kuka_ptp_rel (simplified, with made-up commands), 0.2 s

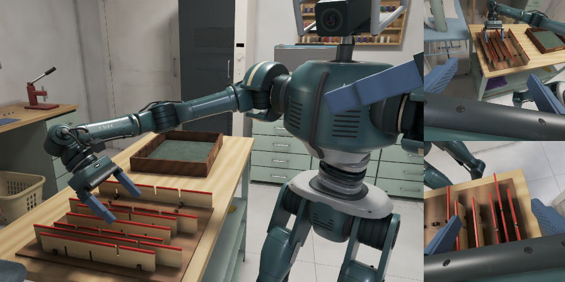R joints 71 39 -61 47 -70 109 -108, 520 -279 154, -35 61 -71, 87 50 0, 110. L joints 86 47 -42 75 -53 92 -43, 504 204 472, 6 -89 -46, -100 -7 0, 110. Torso joints 417. Base. Camera 837 311 523, -69 -65 -31, -69 72 0

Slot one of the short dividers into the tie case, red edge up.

R: PTP_REL {A1 -0.22, A2 0.15, A3 -0.15, A4 0.31, A5 -0.41, A6 -0.33, A7 -0.22}
R: GRIP(70.0)
